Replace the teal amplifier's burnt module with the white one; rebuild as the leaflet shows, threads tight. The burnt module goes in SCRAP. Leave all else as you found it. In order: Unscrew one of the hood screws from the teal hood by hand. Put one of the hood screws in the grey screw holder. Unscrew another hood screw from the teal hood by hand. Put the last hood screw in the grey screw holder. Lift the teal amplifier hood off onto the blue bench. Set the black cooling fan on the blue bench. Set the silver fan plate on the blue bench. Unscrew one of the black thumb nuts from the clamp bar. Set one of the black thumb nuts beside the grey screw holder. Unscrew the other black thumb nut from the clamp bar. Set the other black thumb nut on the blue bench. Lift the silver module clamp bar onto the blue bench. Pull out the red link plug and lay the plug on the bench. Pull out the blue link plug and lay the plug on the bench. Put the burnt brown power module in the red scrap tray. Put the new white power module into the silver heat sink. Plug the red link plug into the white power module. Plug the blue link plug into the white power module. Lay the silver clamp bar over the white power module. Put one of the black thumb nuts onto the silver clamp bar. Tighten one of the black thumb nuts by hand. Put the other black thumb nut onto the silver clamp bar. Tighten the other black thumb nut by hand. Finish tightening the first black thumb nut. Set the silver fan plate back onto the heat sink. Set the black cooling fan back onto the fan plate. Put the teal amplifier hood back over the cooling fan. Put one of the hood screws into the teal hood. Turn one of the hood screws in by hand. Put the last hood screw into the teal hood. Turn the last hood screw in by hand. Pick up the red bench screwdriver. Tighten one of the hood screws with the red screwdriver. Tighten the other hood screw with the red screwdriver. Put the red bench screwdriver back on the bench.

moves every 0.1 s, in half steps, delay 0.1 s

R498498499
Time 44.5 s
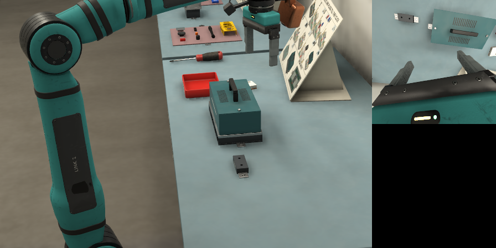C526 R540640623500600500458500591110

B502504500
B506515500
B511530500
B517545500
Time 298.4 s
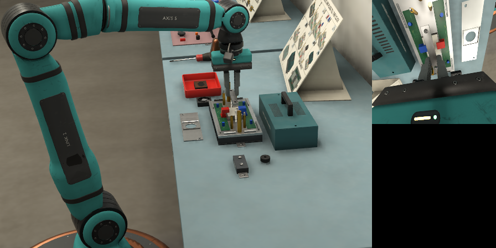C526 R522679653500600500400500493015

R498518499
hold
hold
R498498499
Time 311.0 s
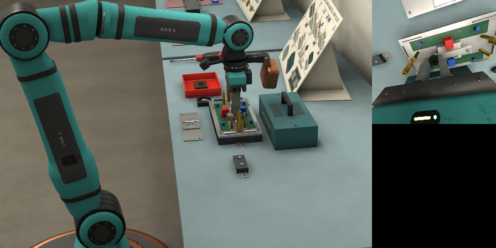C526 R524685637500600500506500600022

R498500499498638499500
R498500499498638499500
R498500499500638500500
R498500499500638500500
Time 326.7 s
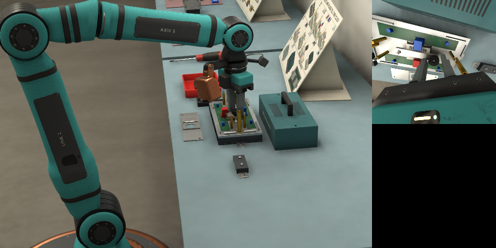C526 R524686637500600500551500414034

R498498499500376500500
R498498499500364500500
R498498499501362498500
R497498501501362498500
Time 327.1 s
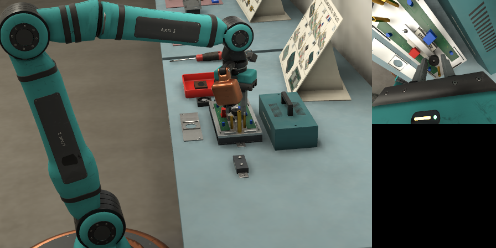C526 R524686637499600500595501467034

R497498501501362498500
R498498499500362500500
R498498499500362500500
R498498499500362500500
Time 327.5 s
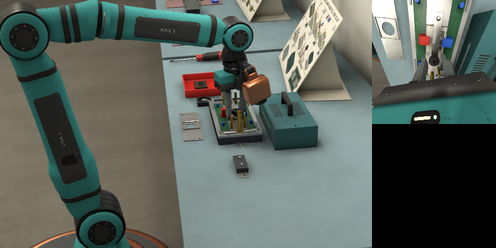C526 R524686637499600500588500548034

R498498499501364498500
R498498499501364498500
R498498499501364498500
R498498499500362500500
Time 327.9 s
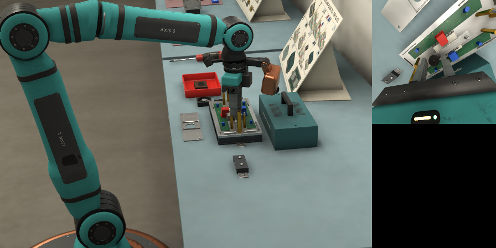C526 R524686637500600500525500597034

R498498499500362500500
R498498499500362500500
R498498499502362501500
R498498499502362501500
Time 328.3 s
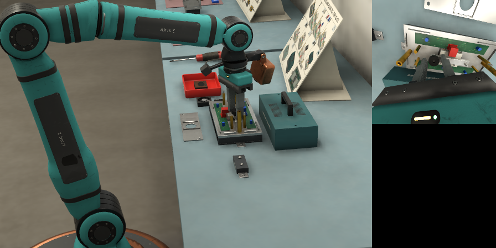C526 R524686637500600500446500584034

R498498499500362500500
R498498499500362500500
R498498499500362500500
R500498500500364500500
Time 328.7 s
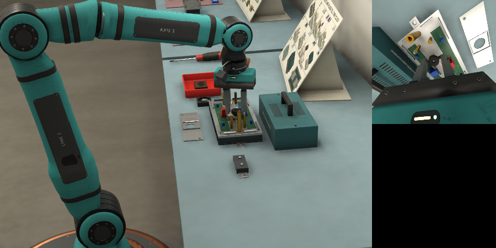C526 R523686637500600500401500517034

R500498500500364500500
R498498499500370500500
R498498499499408502500
R498498499499452502500
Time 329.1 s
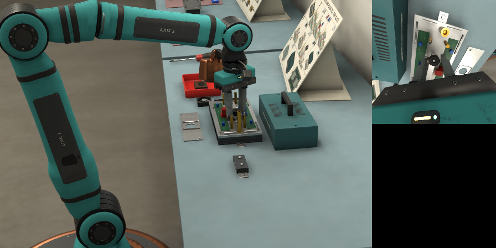C526 R524686637501600500420500441034

hold
hold
hold
R498498499500500500466
hold
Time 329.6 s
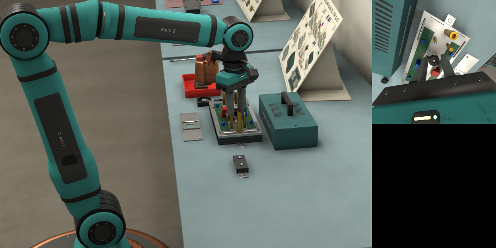C526 R524686637500600500427500431034

hold
hold
R498498499501526498500
R498498499501570498500
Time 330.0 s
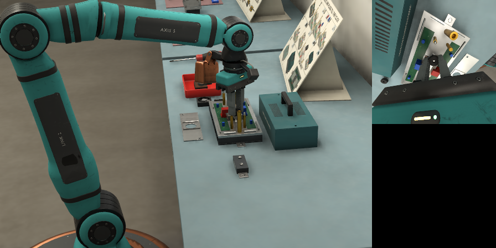C526 R524686637500600500427500431022

R498498499500612500500
R498498499500632500500
R498498499501636498500
R498498499501636498500
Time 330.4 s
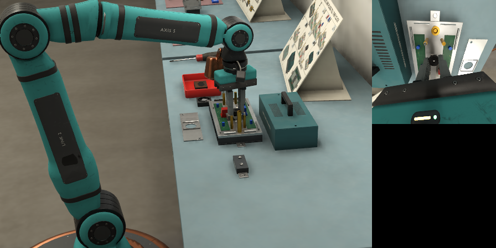C526 R524686637500600500403500477022

R498498499500638500500
R498498499500638500500
R498498499500638500500
R498498499498638499500
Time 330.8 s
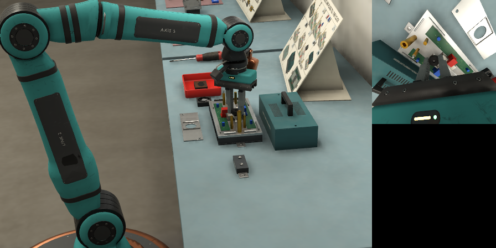C526 R524686637500600500417499556022

R498498499498638499500
R498498499498638499500
R498498499498638499500
R498498499498638499500
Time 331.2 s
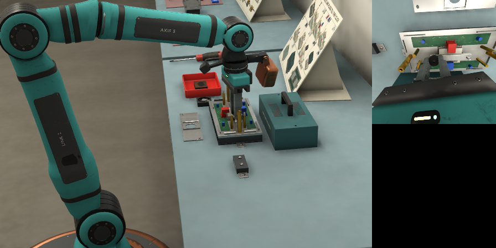C526 R524686637500600500485499599022

R498498499498636499500
R498498499498636499500
R498498499500638500500
R498498499500638500500
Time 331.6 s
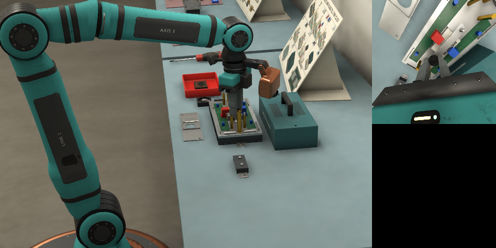C526 R524686637500600500562500578022

R498498499500638500500
R498498499500638500500
R498498499500638500500
R498498499500638500500
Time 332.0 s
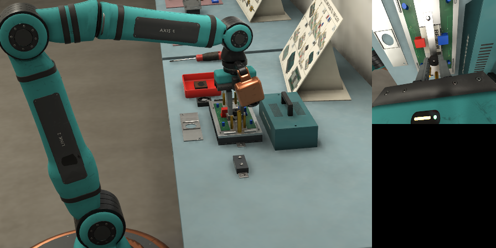C526 R524686637500600500600500507022

R498498499500638500500
R498498499500638500500
R498498499500612500500
R498498499500568500500
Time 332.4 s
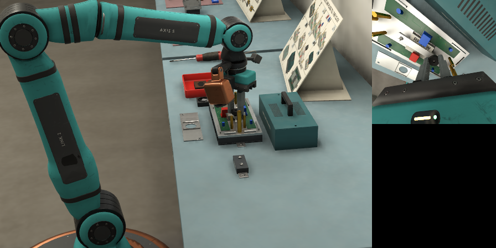C526 R524686637501600500572500431022

hold
hold
hold
R498498499500500500512
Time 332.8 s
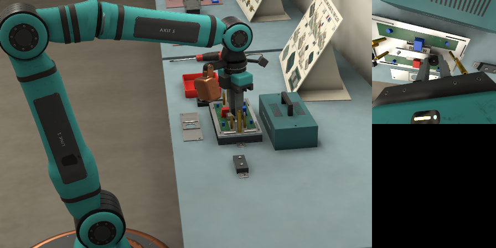C526 R524686637500600500549500413022

hold
hold
hold
R498498499500494500500
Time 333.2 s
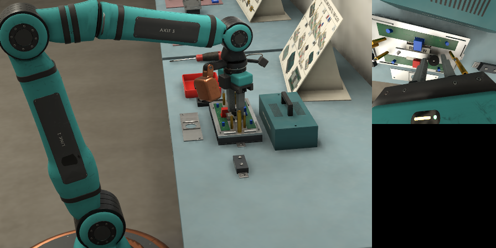C526 R524686637500600500549500413034

R498498499500458500500
R498498499500416500500
R498498499500382500500
R497498501500372500500
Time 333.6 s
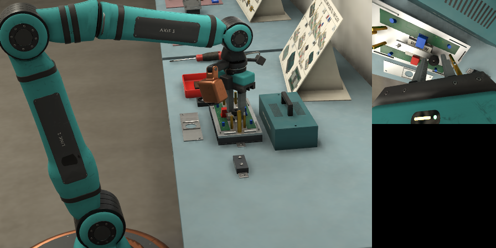C526 R524686637500600500572500431034

R497498501500370500500
R498498499500372500500
R498498499500372500500
R498498499500372500500
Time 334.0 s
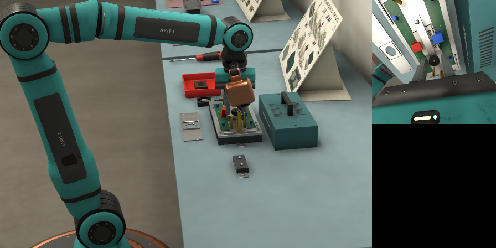C526 R524686637500600500600500501034

R498498499500370500500
R498498499500370500500
R498498499500370500500
R498498499501372498500
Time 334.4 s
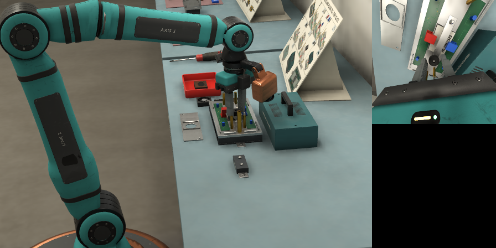C526 R524686637499600500571501571034

R498498499501372498500
R498498499501372498500
R498498499500372500500
R498498499500372500500
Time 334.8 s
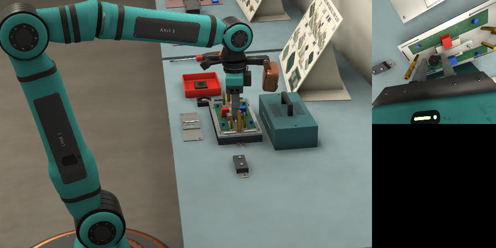C526 R524686637500600500501500600034

R498498499500372500500
R498498499500370500500
R498498499500370500500
R498498499502370501500
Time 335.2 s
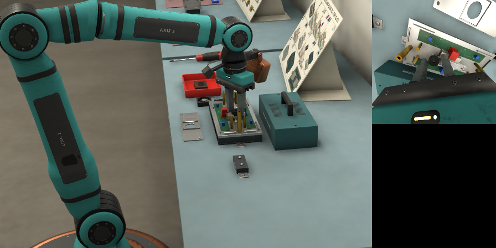C526 R524686637500600500431501572034

R498498499502372501500
R500498500500378500500
R500498500500414500500
hold
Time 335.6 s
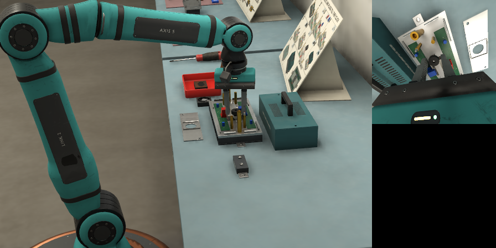C526 R524686637500600500400500505034

hold
hold
hold
R498498499500500500466
hold
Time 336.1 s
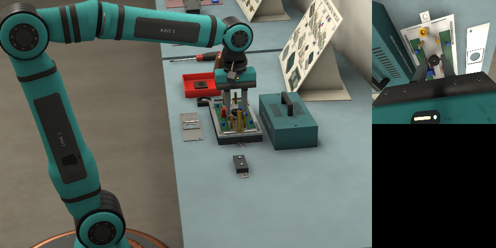C526 R524686637500600500400500495034

hold
hold
R498498499500524500500
R498498499500564500500
R498498499500604500500
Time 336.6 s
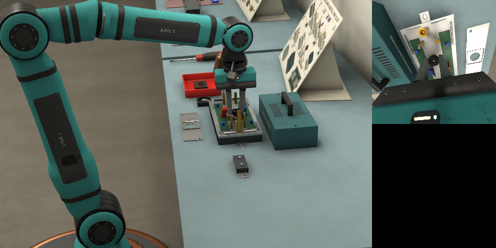C526 R524686637500600500400500497024

R498498499500622500500
R498498499500628500500
R498498499500628500500
R498498499500630500500
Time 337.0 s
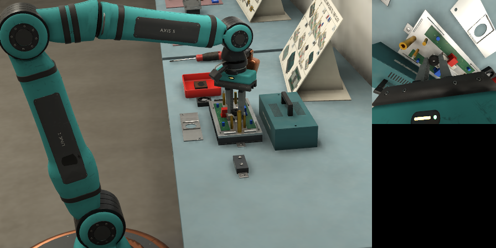C526 R524686637500600500419500558024

R498498499500630500500
R498498499500630500500
R498498499500628500500
R498498499500628500500
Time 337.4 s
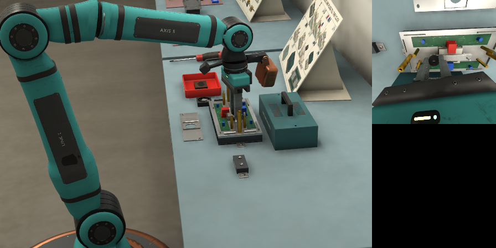C526 R524686637500600500483500599024

R498498499500628500500
R498498499500630500500
R498498499500630500500
R498498499500628500500
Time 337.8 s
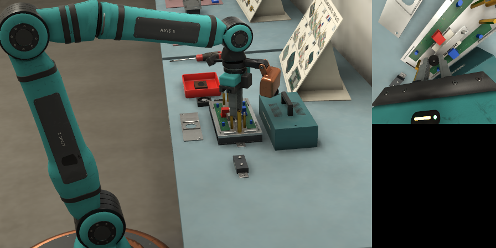C526 R524686637500600500557500582024

R498498499500628500500
R498498499500628500500
R498498499500630500500
R498498499500630500500
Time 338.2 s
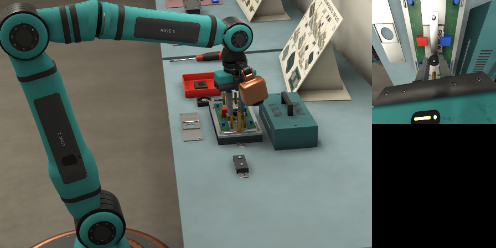C526 R524686637500600500598500519024

R498498499500630500500
R498498499500628500500
R498498499500628500500
R498498499500606500500
